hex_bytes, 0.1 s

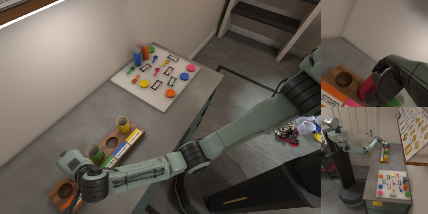R -308 716 171, -17 97 15, -78 -23 58, 66, tips 19 13 149, 31 98 150, 9 99 150, -13 48 77. Base. Camera 822, 3 83 56, 100 -4 0

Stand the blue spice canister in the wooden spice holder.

8008008008008008006EA8008008008008008007F47FE800800800800800800800
